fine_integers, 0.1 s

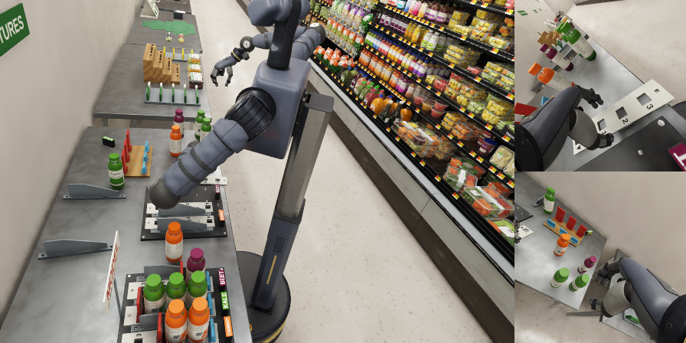R 369 -433 320, 0 0 -100, 91 42 0, 32, tips 15 23 124, 24 70 126, 6 70 125, -10 40 66, -22 39 59. L 317 -52 39, 0 0 -100, -38 92 0, 62, tips 15 -9 124, 23 -85 125, 6 -85 125, -10 -40 66, -22 -39 60. Base. Camera -98 1010 921, 12 -80 -59, -95 -25 16
36933,-43256,31956,-16888,-26486,-41,3180,1503,2324,12384,2407,7008,12557,610,7000,12513,-976,4012,6575,-2158,3950,5928,31664,-5178,3877,-6142,30798,40,6176,1516,-865,12395,2326,-8546,12544,638,-8535,12510,-989,-3986,6616,-2161,-3899,5953,0,0,0

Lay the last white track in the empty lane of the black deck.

36926,-43244,31961,-16889,-26486,-39,3176,1519,2331,12386,2410,7060,12556,613,6995,12516,-981,4008,6550,-2097,3962,5878,31672,-5192,3266,-6145,30799,44,6187,1520,-861,12395,2324,-8564,12544,635,-8552,12513,-993,-3982,6609,-2142,-3893,5954,3,0,0
